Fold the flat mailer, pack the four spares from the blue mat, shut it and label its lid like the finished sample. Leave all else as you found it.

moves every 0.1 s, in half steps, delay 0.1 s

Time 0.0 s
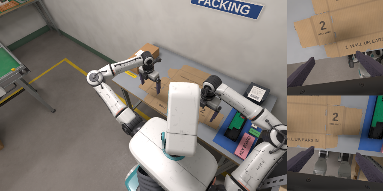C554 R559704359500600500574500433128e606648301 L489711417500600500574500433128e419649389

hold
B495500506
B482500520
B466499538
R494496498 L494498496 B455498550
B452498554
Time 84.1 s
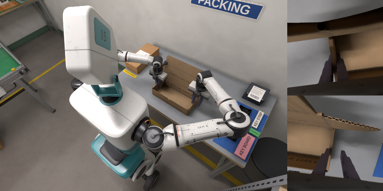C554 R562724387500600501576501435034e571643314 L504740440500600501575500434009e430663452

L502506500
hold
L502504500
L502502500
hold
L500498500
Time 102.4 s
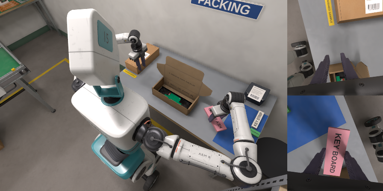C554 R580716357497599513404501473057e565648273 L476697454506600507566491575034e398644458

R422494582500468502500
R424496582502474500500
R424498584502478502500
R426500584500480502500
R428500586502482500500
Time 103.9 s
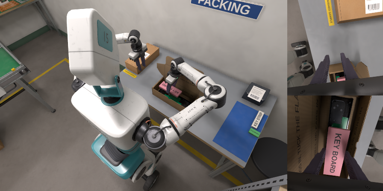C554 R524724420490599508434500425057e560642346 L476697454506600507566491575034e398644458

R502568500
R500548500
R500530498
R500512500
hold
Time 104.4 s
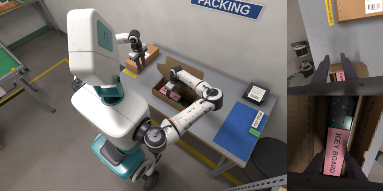C554 R524738420490599509434500425057e560650348 L476697454506600507566491575034e398644458

R502502500
hold
R502502500500500500510
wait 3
R500494500
R500468500
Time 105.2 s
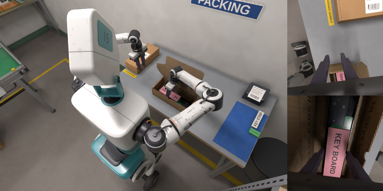C554 R524738420490599509434500425067e560651347 L476697454506600507566491575034e398644458

R500438500
R504410494500502500500
R514398482502504500500
R539424455504512500500e528456433
R562462426506522500500e539474401
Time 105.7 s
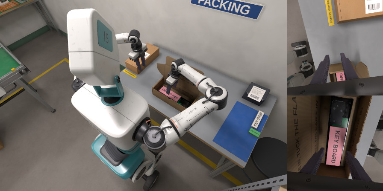C554 R525720418490599510433501426067e562642343 L476697454506600507566491575034e398644458

R574486412506526502500e541494379
R578494410506526502500e531502377
R578496410506526500500
R576496410506526500500
R577496408506526500500
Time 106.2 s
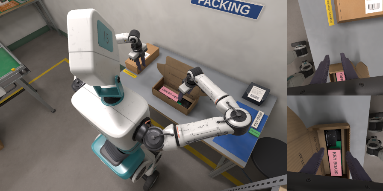C554 R545714396493598520418505443067e571640311 L476697454506600507566491575034e398644458

R579496408506526500500
R580494410506528500500
R584496414508530500500
R592500424508530500500
R600504437508534500497
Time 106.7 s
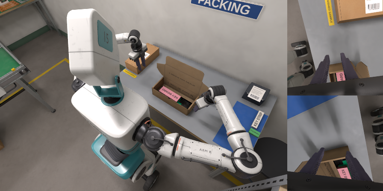C554 R567713371498596529406508467067e567648277 L476697454506600506566491575034e398644458

R607508453510538500500
R613510467512538500500
R619514479512540500500
R620516489512542500500
R618516497512542498497
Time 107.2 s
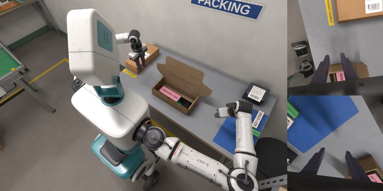C554 R597715359508592537400508503064e561652265 L476697454506600507566491575034e398644458

R620516497512542498500e513492528
R620516497512540498497e517488538
R620516497512542498500
R620516499512542498497
R616516499512540498500
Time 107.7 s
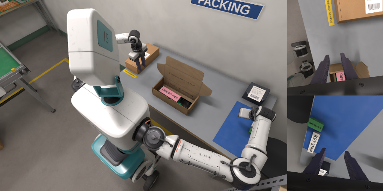C554 R630720358523588541409505541058e565651273 L476698454506600507566491575034e398644458

R600514499510534498497
R576510500508528498500
R542504503506516498497
R514500504
R502500502500500498497
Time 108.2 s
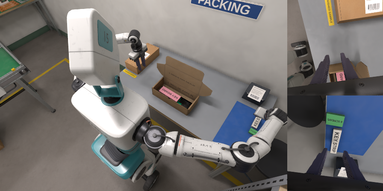C554 R653723357534585540424500565049e570652286 L476697454506600507566491575034e398644458

R500500502
R500504502
R500526502
R500554500
R502570500500498500500
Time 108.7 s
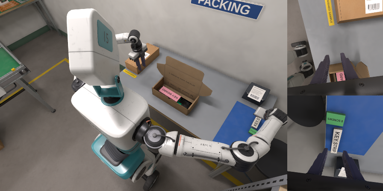C554 R653725357535585540424500565046e570653287 L476697454506600507566491575034e398644458

R500572502
R500556500
R500536500
R500516500
hold
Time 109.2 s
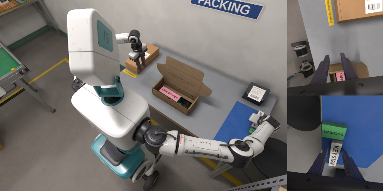C554 R653741357534585541423500564046e571659291 L476697454506600507566491575034e398644458

R500500500
R500500500500500500497
hold
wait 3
R500500500500500500497
hold
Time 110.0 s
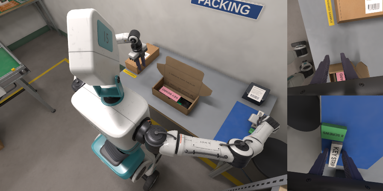C554 R653742357535585541423500564043e571659291 L476697454506600507566491575034e398644458

R500500500500500500497
hold
R500500500500500500497
hold
R500500500500500500497
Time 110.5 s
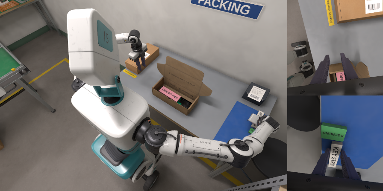C554 R653742357535585541423500564034e571659291 L476697454506600507566491575034e398644458

hold
R500500500500500500497
hold
R500500500500500500497
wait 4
R500470500
R496440500500498500500
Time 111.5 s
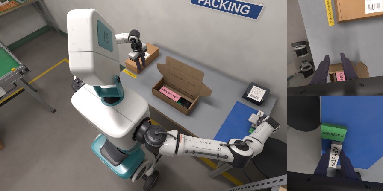C554 R653742357535585541423500564029e571659291 L476697454506600507566491575034e398644458

R476422499500490500500
R448424501500478502500
R420446500500466502500
R398470501500458500500
R388482503500454500500
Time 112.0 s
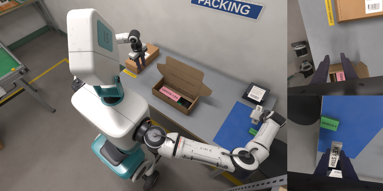C554 R643724357528585545415500552029e568653279 L476697454506600507566491575034e398644458

R386484503500452502500
R386486503500452502500
R386486503500452502500
R384486503500452502500
R386484505500452502500
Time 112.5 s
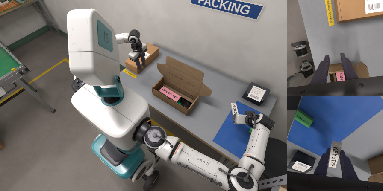C554 R612720358507585552401501511029e561654264 L476697454506600507566491575034e398644458

R386486509500452502500
R387488517500454502500
R391490531500458502500
R397492545500462502500
R404494561500466502500
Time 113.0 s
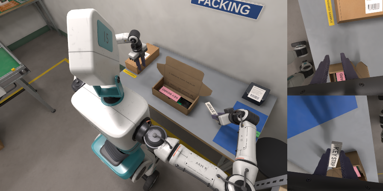C554 R582716362485585550405501469029e558654261 L476697454506600507566491575034e398644458

R412496572500472502500e534484557 Le500500498
R420498580500476502500
R428498584500478500500
R426502586500480500500
R428500588502480500500
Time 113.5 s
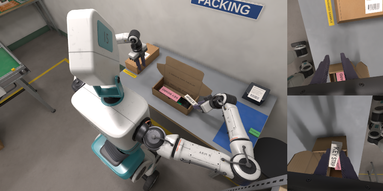C554 R558715381471585544416500445029e567650278 L476697454506600507566491575034e398644458

R428500586502480502500
R428498586502480502500e513486602
R428500584500480500500
R432506582502482500500
R448532563502486500500
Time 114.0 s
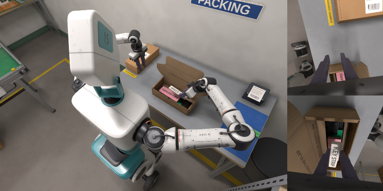C554 R538715405463585537429500430029e572647306 L476697454506600507566491575034e398644458

R467558539502492500500
R486570518502496500500
R498566506
R502550500
R502530498
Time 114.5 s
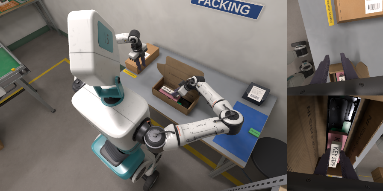C554 R529730415460585535435500424029e571653320 L476697454506600507566491575034e398644458

R500514498
hold
hold
hold
R500502500498500500510
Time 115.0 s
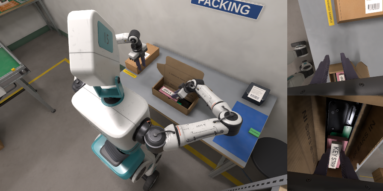C554 R530733415460585535434501425029e571655320 L476697454506600507566491575034e398644458

hold
hold
hold
R500482500
R500450500
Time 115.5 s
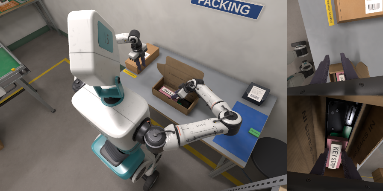C554 R530734415460585534434500425039e571655321 L476697454506600507566491575034e398644458

R510424490500504500500e503458478
R527414469500512500500
R548432441500520500500
R568464418498526500500
R579488404496530500500
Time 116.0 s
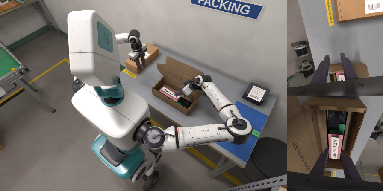C554 R537715406465585539426500433039e572647309 L476697454506600507566491575034e398644458

R581494402496532500500
R581496402496532500500e475510387
R583494404498532502500e465510391
R585496404496532500500
R587498406496532500500
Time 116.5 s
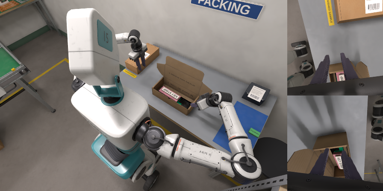C554 R560713379477586546409499458039e567649276 L476697454506600507566491575034e398643458

R592500414496536500504
R600504423496540500500
R608508435496542500509
R613512447496544500500
R617516455494548498516
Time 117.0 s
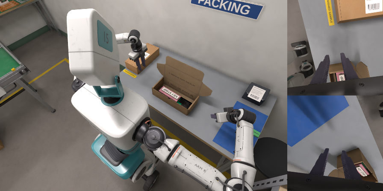C554 R587714358495587549400497494046e557654258 L476697454506600507566491575034e398644458

R621520463494550498500
R623520467496548498506
R623520467496548498500
R621520469496550498506
R621520469496550498500
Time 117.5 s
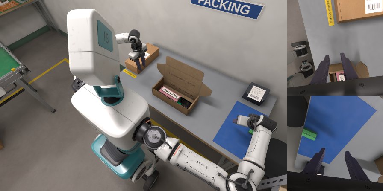C554 R620720347516589543408498539067e559654262 L476697454506600507566491575034e398644458

R611518473496546498504e529488549 Le500502500
R593514477496536498500e525490547
R562506486498524498500e517494536
R526504495e508496516
hold
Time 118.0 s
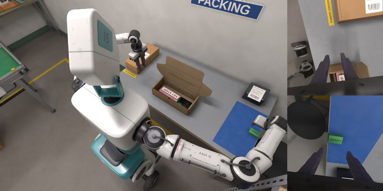C554 R644723341529590533426499567071e565652273 L476698454506600507566491575034e398644458

R500500502
hold
hold
R500526500
R500554500
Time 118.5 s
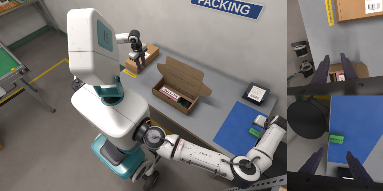C554 R644724341529590533426500567071e566651274 L476697454506600507566491575034e398644458

R500572500
R498572500
R498556500
R500536500
R500516500
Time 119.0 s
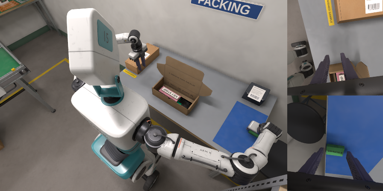C554 R644741341529590533426500567071e567655277 L476697454506600507566491575034e398644458

R500504500
hold
R500500500500498500497
hold
hold
R500500500500500500497
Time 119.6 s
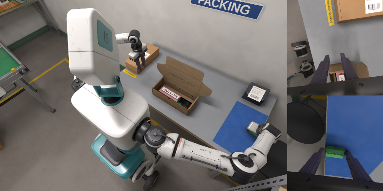C554 R644742341529590533425500566068e567655278 L476697454506600507566491575034e398644458

hold
R500500500500500500497
hold
R500500500500500500497
hold
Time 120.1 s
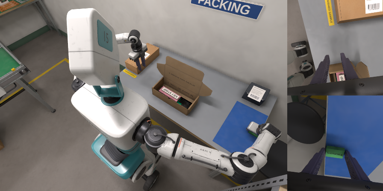C554 R644742341529590533425500566062e567655278 L476697454506600507566491575034e398644458

R500500500500500500497
hold
R500500500500500500497
hold
R500500500500500500497
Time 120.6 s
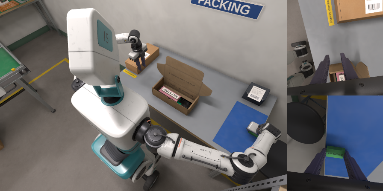C554 R644742341529590533425500566055e567655278 L476697454506600507566491575034e398644458

hold
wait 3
R500470500
R496440502
R476422507500490500500
R450420513500476500500
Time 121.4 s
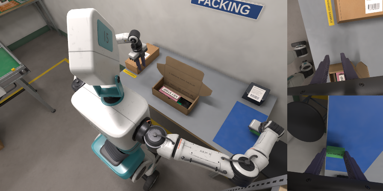C554 R643734342529590533424500565054e566654276 L476697454506600507566491575034e398644458

R421442520500462500500
R399468525500450500500
R389482529500446502500
R387484531500446502500
R387484531500446502500
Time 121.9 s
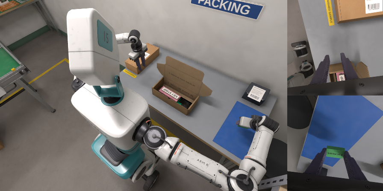C554 R619721348514590542405501530054e560653264 L476697454506600507566491575034e398644458

R387484531500446502500
R387484533500446502500
R389484535500446502500
R393488543500448502500
R398490555500452502500
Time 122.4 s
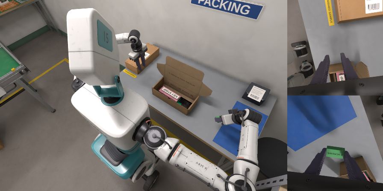C554 R589717356492590543402501480054e558653261 L476697454506600507566491575034e398644458

R406492567500456502500e531486549 Le500500498
R412494576500460502500e536480567
R422494584500464500500e536476575
R426500588500468502500
R432500590500470502500
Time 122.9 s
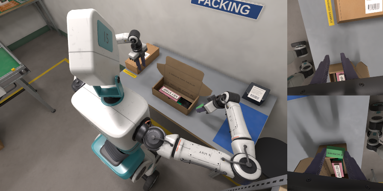C554 R564715377477590536417501445054e566649276 L476697454506600507566491575034e398644458

R432502590502472500500
R436510588502474500500
R442526576500476500500
R463552549502484500500e504512564
R485574522502494500500e501520534
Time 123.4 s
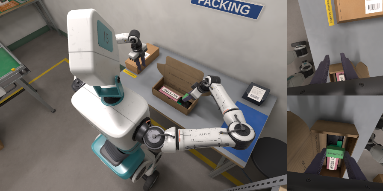C554 R547719399468590529433500425054e572647304 L476697454506600507566491575034e398644458

R498580504
R502572500
R502550498502500500500
R502530498
R502512500
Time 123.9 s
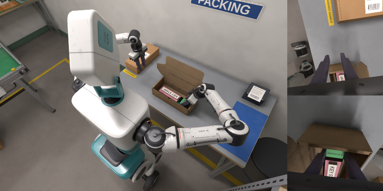C554 R546737400467590529434500425054e572653309 L476697454506600507566491575034e398644458

R500504500
hold
hold
R500500500500500500510
hold
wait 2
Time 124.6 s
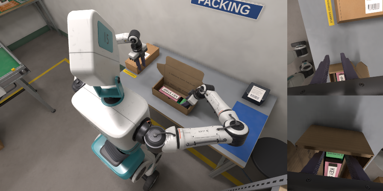C554 R546738400467590529434500425064e572654309 L476697454506600507566491575034e398644458

R500486500
R500458500
R500428500 L512492498
R502408496496500498500 L536478497
R512400488490500492500e496446498 L562466498500500502500
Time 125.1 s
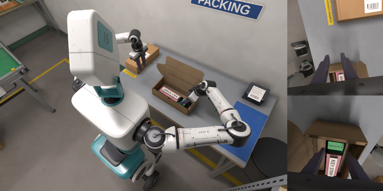C554 R546727400467590529434500425064e572651308 L478696454506600507566491575034e399644458

R525400477484500484500 L584458500498500504500
R535406467477500477500 L596464507498500508497
R543414461471498473500 L600480515498500512500
R549418461467498469496 L591494520498500514500
R557420468467500469500 L575500522498500512500
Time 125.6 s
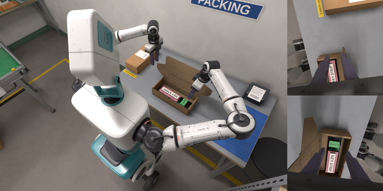C554 R555701392486598511435499424064e570636309 L501688456498600503566499575031e426638452

R566432490473500473478 L552502515500500508500
R575458526482498482500e478468567 L524502509
R575480548490500492466e480486573
R563492552496500496500e482500566
R543500539e487504546
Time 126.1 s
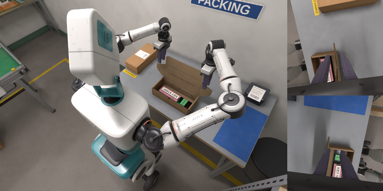C554 R573688396502600493434496425030e565626325 L510688458492600502566504575031e443636443

R520502519
L500498500
hold
hold
R502516500 L500516500500500500497
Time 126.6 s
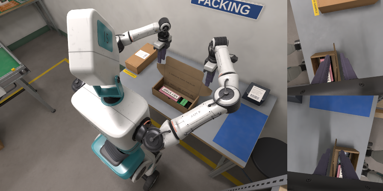C554 R577688400503600493434497425030e563626331 L510688458493600502566503575031e443636444

R502534498500500500496 L498534500500500500494
R500550498 L496550502
R500556498502500500494 L494556502
R500550496 L494550502
R500538496 L496538500
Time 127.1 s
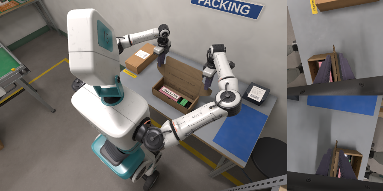C554 R577699399504600493434497425024e565630330 L509699459492600502566503575025e441641446

R500520498 L498522500
hold
R500502500
R500500500500500500492 L500498500500500498492
R500500500
